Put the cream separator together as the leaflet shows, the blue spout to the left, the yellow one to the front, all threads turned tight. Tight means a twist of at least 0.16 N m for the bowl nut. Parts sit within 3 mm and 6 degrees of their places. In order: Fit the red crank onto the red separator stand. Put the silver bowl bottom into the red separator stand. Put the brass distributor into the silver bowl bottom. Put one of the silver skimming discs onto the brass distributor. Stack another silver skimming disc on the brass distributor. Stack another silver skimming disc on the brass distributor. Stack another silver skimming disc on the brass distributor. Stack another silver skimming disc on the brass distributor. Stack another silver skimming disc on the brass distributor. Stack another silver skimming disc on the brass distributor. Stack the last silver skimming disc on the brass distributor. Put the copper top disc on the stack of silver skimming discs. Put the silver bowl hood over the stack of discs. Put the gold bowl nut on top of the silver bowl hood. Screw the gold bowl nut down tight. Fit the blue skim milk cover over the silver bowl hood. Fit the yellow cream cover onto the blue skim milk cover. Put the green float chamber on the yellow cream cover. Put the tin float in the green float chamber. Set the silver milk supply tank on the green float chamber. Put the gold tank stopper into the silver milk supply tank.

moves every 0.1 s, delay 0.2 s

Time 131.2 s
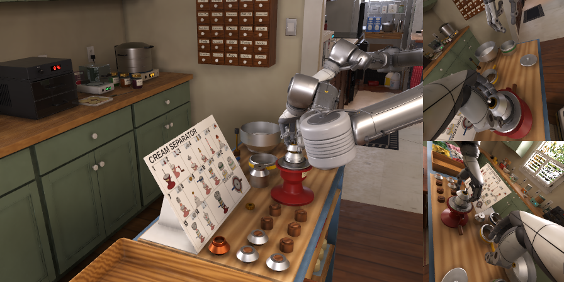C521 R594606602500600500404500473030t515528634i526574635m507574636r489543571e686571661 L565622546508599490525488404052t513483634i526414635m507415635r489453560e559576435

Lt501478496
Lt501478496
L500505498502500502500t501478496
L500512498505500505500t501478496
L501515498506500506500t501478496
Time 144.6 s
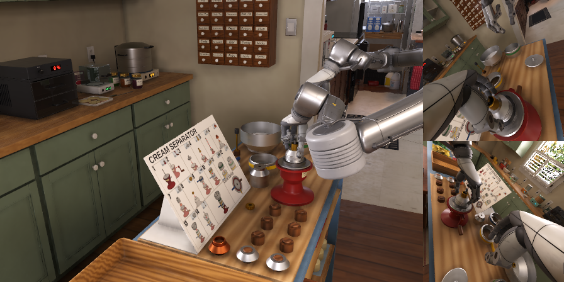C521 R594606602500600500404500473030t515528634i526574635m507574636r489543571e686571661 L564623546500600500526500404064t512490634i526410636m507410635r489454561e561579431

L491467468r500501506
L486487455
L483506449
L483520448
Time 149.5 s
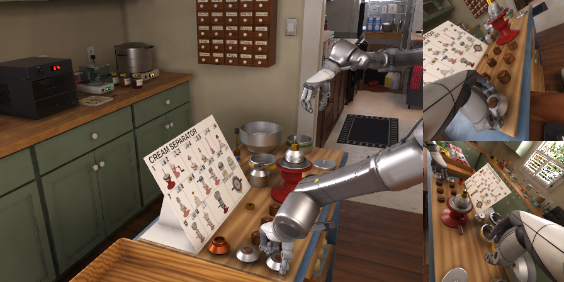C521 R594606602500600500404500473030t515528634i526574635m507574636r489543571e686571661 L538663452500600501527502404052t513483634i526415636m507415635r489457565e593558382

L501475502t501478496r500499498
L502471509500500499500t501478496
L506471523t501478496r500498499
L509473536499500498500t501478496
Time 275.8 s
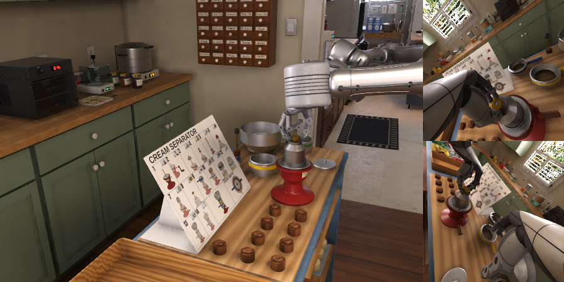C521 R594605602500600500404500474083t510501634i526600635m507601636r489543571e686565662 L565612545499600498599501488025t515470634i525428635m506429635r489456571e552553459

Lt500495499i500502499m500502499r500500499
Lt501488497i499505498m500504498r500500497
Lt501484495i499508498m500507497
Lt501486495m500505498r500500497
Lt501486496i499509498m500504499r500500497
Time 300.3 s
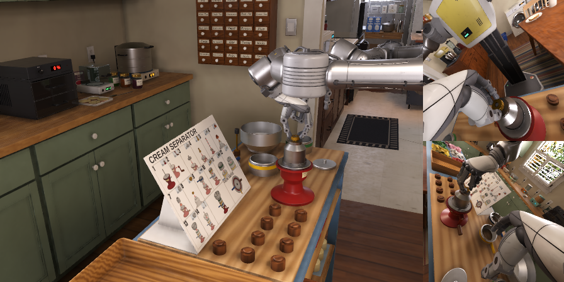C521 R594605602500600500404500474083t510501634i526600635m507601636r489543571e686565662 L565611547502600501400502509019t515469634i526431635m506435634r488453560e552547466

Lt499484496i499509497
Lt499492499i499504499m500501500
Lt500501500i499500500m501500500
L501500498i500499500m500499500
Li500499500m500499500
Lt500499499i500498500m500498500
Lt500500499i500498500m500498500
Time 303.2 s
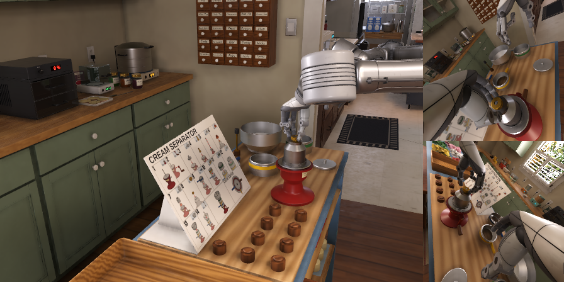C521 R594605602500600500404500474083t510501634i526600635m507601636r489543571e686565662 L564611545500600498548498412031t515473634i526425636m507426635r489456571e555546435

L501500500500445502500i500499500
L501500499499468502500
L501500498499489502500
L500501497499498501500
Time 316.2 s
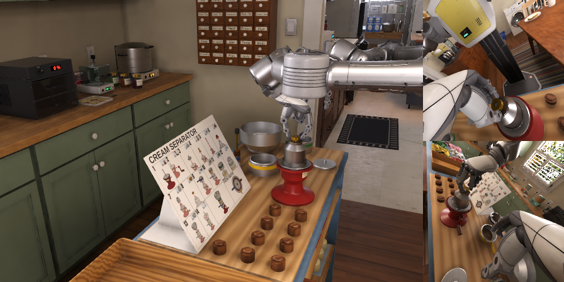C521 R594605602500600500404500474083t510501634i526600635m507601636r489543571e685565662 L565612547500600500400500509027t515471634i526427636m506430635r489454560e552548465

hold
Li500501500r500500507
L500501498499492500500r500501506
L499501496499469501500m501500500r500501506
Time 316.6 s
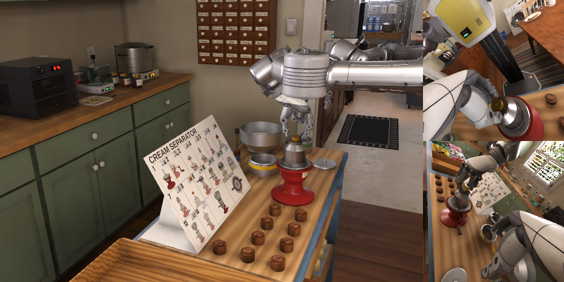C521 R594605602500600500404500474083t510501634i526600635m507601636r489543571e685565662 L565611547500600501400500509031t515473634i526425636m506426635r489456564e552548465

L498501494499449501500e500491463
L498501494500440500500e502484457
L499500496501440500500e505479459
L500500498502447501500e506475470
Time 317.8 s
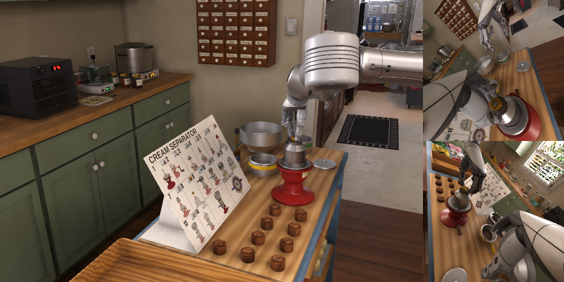C521 R594605602500600500404500474083t510501634i526600635m507601636r489543571e685565662 L565612545500600497514497401031t515473634i525426635m507426635r489456571e557536434

L501500500502439502500
L501500500501438502500e490514571
L501500500499441502500
L501499499499460502500
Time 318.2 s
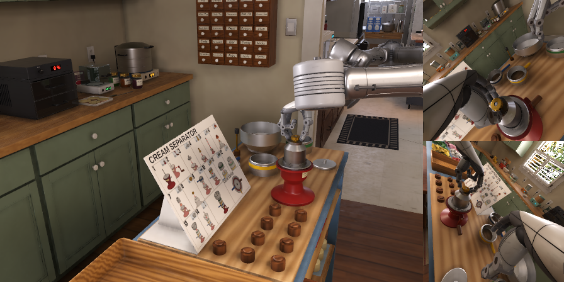C521 R594605602500600500404500474083t510501634i526600635m507601636r489543571e685565662 L565612545502600500584499445031t515473634i525426635m507426635r489456571e553549442

hold
hold
L500501497499500501500
hold
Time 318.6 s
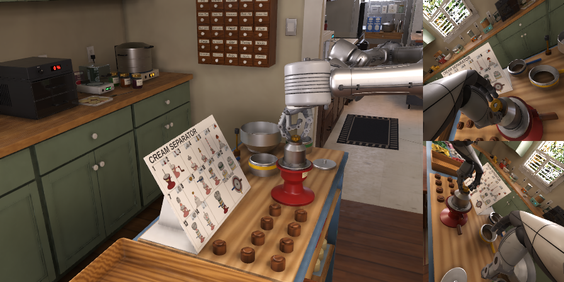C521 R594605602500600500404500474083t510501634i526600635m507601636r489543571e685565662 L565612546500600500599500489031t515473634i525426635m507426635r489456571e552552459

Lt500499500m500502500
Lt501496500i500504500m500505500
hold
Lt501496500i500504500m500505500
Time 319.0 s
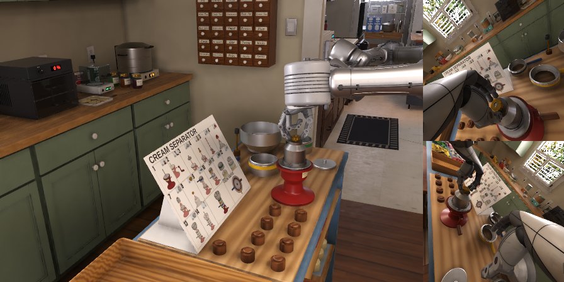C521 R594605602500600500404500474083t510501634i526600635m507601636r489543571e685565662 L565612546500600499599500488030t515473634i525426635m507427635r489456571e552552460

Lt500501500i500504500m500504500
Lt500497499i500501500m500501499
Lt501491498i500503499m499503498r500500498
Lt501483496i499505498m499506497r500500497
Lt501483495i499506498r500500497
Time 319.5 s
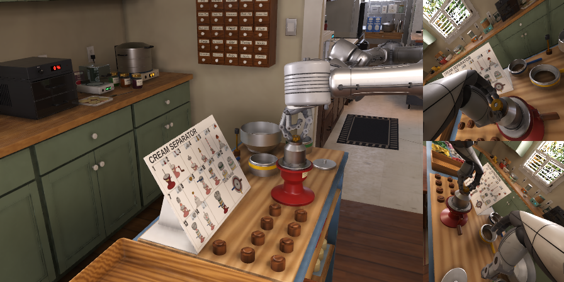C521 R594605602500600500404500474083t510501634i526600635m507601636r489543571e685565662 L565612546500600499599500488024t515471634i525431635m507432636r489456571e552552460

Lt501483495i499508498m500507498r500500497
L499500499500502500500t501484495r500500497
L499501500500522500500t501484496r500500497
Re511498501 L500501501500545499500t501484496r500500497e501491468
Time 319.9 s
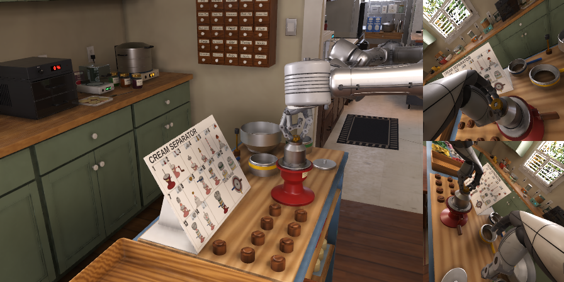C521 R594605602500600500404500474083t510501634i526600635m507601636r489543571e685565662 L565612545500600499599500488020t516468634i525430635m506433634r489456568e552552460

L500501499501559499500t501483495r500499497
L500501498501562499500t501483495i499506498r500499497e506485457
L500501498501562499500t501482495r500499497
L500501498501560498500t501483495r500499498
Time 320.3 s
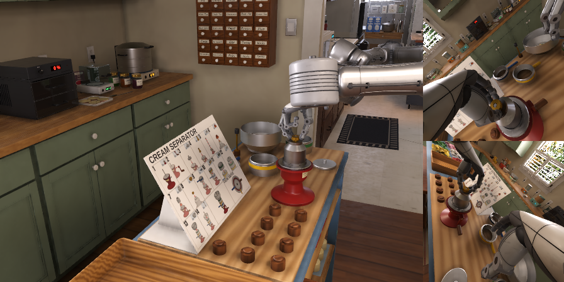C521 R594605602500600500404500474083t510501634i526600635m507601636r489543571e685565662 L565612546500600498580499440021t515469634i525432635m506433635r489456564e553549445

L501501499502552498500t501484496i499508498e503465501
L502500500502541498500t500485496i499511497m500504499r500498499e502455520
L503499499501535499500t500485495m501502499
L501499499501533499500t500485495e499474530
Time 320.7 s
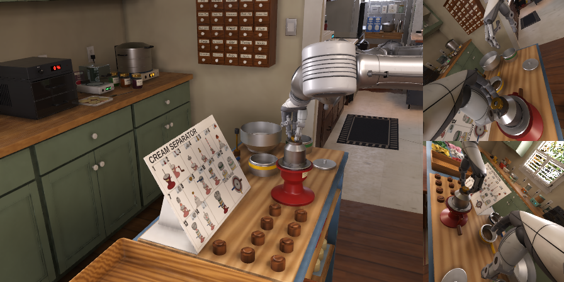C521 R593605602500600500404500474083t510501634i526600635m507601636r489543571e686565662 L564612546499600498510498401019t516467634i526429635m506435634r489455561e556538434

L501500499500535499500t500485495i498510497e493511524
L503500498499538499500t500484495e489540519
L504500497499540498500t500484496i498512497m500502500
L503500497499548498500t500485496
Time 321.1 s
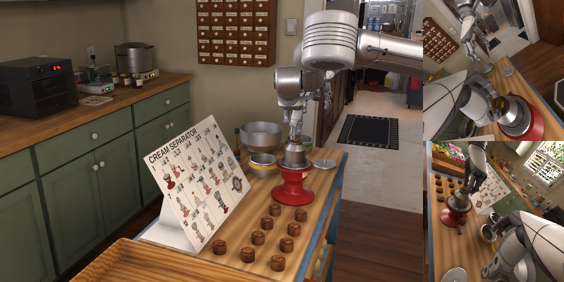C521 R594605602500600500404500474083t510501634i526600635m507601636r489543571e686565662 L563612547498600500462499408018t516467633i526430635m507436634r489453560e556529440

L503500498499557499500t500486496i499513496
L503501497499561499500t499486496i499515496e495519567
L503501496498559499500t499486496
L501501496498540500500t499486496
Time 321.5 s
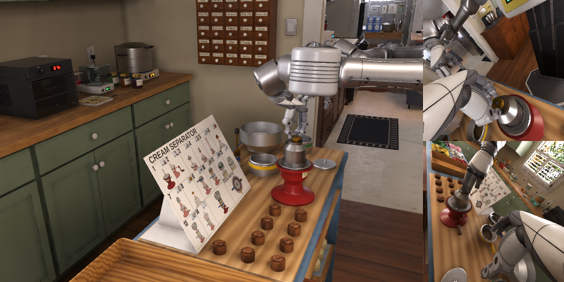C521 R594605602500600500404500474083t510501634i526600635m507601636r489543571e686566662 L564612547499600501412499452017t516466634i525428636m507436634r489453560e552544451

L500501495498517500500t499485496
Lt499485495i498512496
L499501495499500501500t499485495
Lt499484495
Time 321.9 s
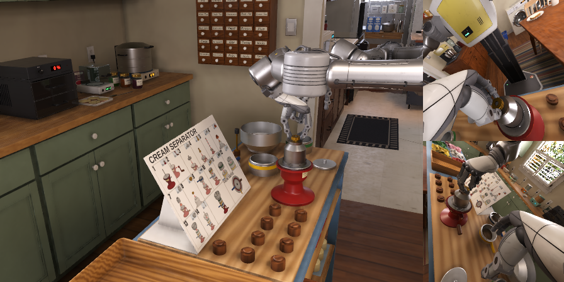C521 R594605603500600500404500474083t510501634i526600635m507601636r489543571e685566662 L565612547501600500400501508018t516467634i526430636m507435635r489453560e552547465

L501500498500500500500t499485495
Lt499485495
Lt499484495
Lt499484495
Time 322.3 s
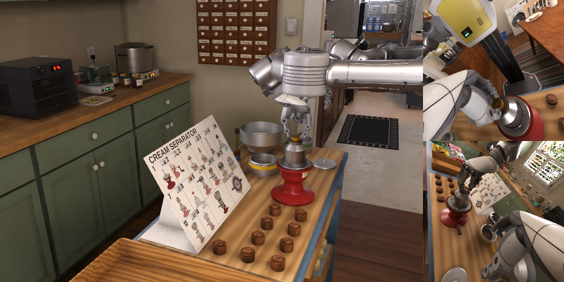C521 R594605602500600500404500474083t510501634i526600635m507601636r489543571e685566662 L565612547501600500400501508018t516467634i526430636m507435635r489453560e552547466

L501500498500500500500t499484495
Lt499484495
L501500498t499484495
Lt499484495
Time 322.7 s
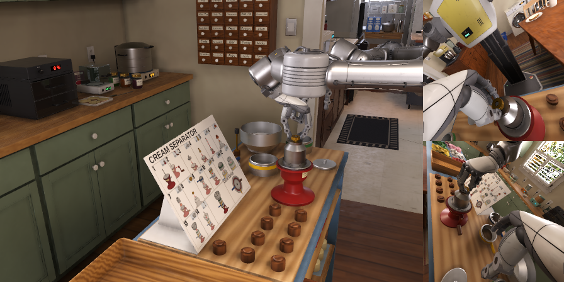C521 R594605602500600500404500474083t510501634i526600635m507601636r489543571e685565662 L565612547501600500400501508018t516467634i526430635m507435635r489453560e552547466

Lt499484495m500502499
L501500498500500500500t499484495
Lt499484495
Lt499484495
Lt499484495i498512496
Lt499490498i499507498m500501500
Lt500498500i500501500m500501500
Lt500501500i500499500m500499500
hold
Li500499500m500498500
Lt500500499i500498500m500498500
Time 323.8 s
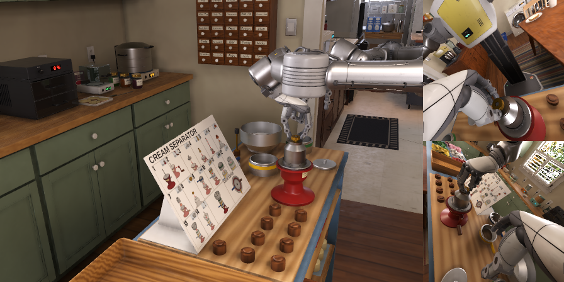C521 R594605602500600500404500474083t510501634i526600635m507601636r489543571e685565662 L565612547502600500400502509021t515470634i526429636m507435635r489453560e552548466

Lt500503500i500496500m500496500
Lt499504500
Lt500503500i500498500m500497500
Lt500501500m500496500r500502505
Li500501500m500496500
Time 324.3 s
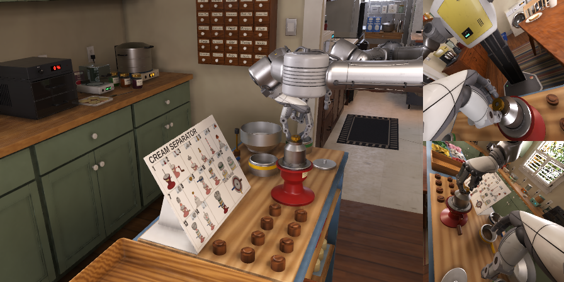C521 R594605602500600500404500474083t510501634i526600635m507601636r489543571e685565662 L565612547502600500400502509029t515473634i526425636m507431635r489453560e552548466

Lr500501506
L500501497500490502500r500501506
L498502494499468503500r500501505
L497502491500448502500r500501504e500488459
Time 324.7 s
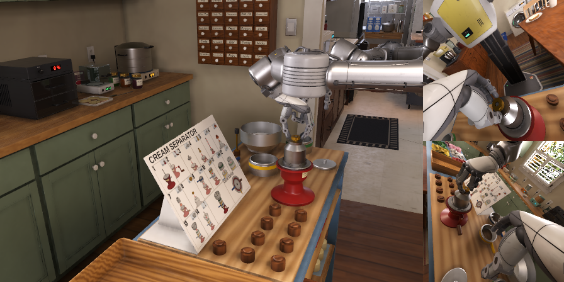C521 R594605602500600500404500474083t510501634i526600635m507601636r489543571e685565662 L565612547501600500400501507031t515473634i526426636m507426635r489455566e552548466

L498501492501439501500r500501502e502483455
L499499495502441500500e505479460
L500500498502449500500m500501500e506476473
L500501499502455501500e507469484
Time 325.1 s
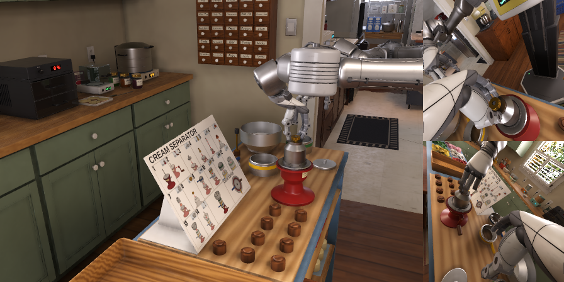C521 R594605602500600500404500474083t510501634i526600635m507601636r489543571e685565662 L564612545498600498420497440032t515473634i526425636m507425635r489456571e553543449

L500500499502459501500
L501500498502462500500e503487495
L502500497502464500500i499501499
L502501497502463501500
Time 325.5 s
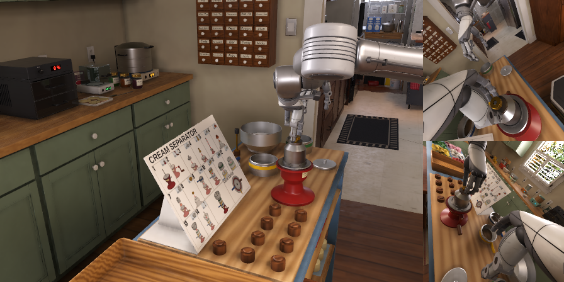C521 R594605602500600500404500474083t510501634i526600635m507601636r489543571e685565662 L564612545499600497479497402031t515473634i526425636m507426635r489457571e557531437

L501501498502455501500
L500501499502447501500
L500500500502441502500i499502500e489530538
L501500501502439502500
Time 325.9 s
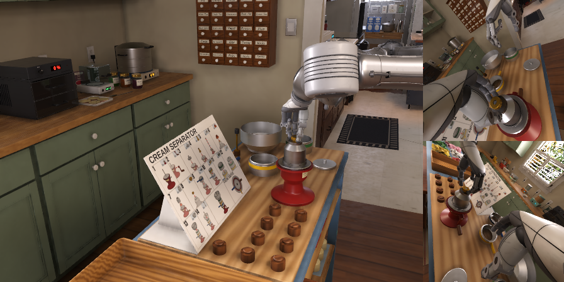C521 R594605602500600500404500474083t510501634i526600635m507601636r489543571e685565662 L564612545500600498531498405031t515473634i526425635m507426635r489457571e556540433

L501500501501438502500
L501500500500440502500i501500500e494512577
L501500499499458502500
L501499499499482502500
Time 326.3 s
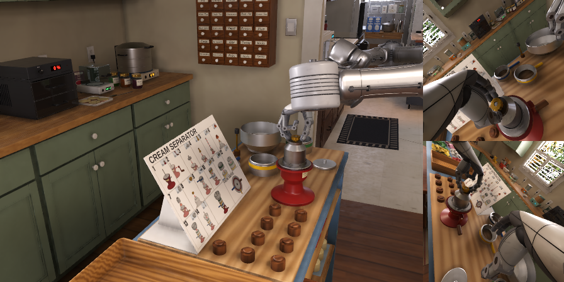C521 R594605602500600500404500474083t510501634i526600635m507601636r489543571e685565662 L565612545501600500593499463030t515473634i525427635m507426635r489457571e553551447

hold
L500500497
hold
hold
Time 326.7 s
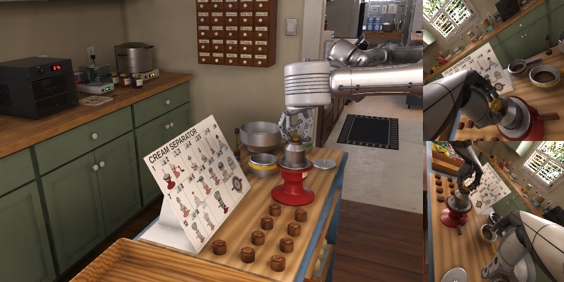C521 R594605602500600500404500474083t510501634i526600635m507601636r489543571e685566662 L565612545499600500599501488031t515473634i526426635m507426635r489457571e552552459

Lt500498500i500502500m500502500
Lt501496500i500504500m500505500
hold
Lt501496500i500504500m500505500
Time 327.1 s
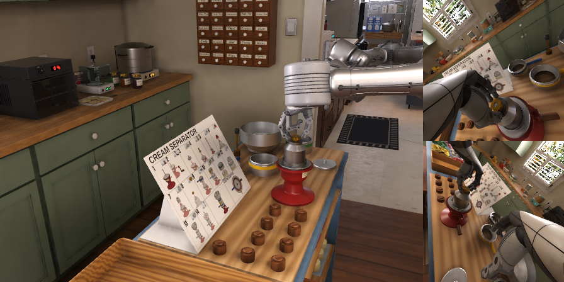C521 R594605602500600500404500474083t510501634i526600635m507601636r489543571e685566662 L565612546499600499599501488029t515472634i526427635m507427635r489457571e552552459

Lt500501500i500501500m500501500
Lt500495499i499502500m500502499r500500499
Lt501488497i499504499m500504498r500500497
Lt502482495i499507498m499507497
Lt501484496r500500497
Lt501483496i499508498m500507498r500500497
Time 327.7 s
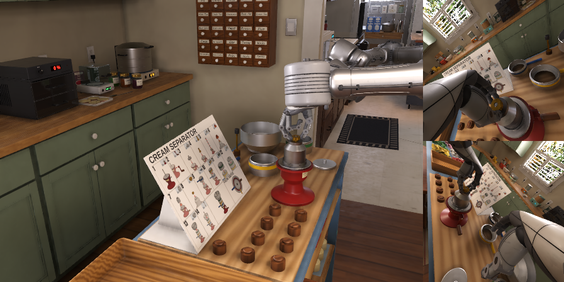C521 R594605602500600500404500474083t510501634i526600635m507601636r489543571e685566662 L565612545499600499599501488022t515470634i525431635m507432635r489457570e552552459

L499501499500509500500t501484496m500505499r500500497
L500501501500531499500t501484496r500500497
L500501501500551499500t501483495r500499497e502490463
L500501500501560499500t501483495m500505498r500499497
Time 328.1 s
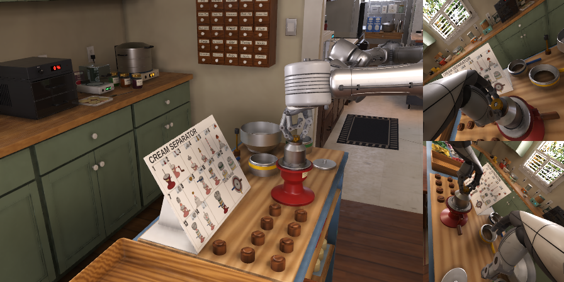C521 R594605602500600500404500474083t510501634i526600635m507601636r489543571e685566662 L565612545499600499599501484020t515469634i526431635m506434634r489457566e552552458

L500501498501562499500t501483495m501506497r500499497
L500501499501562499500t501483495r500499498e506474474
L500500499501557499500t500484495r500499498
L502500499502547498500t500484495i499509497r500499499
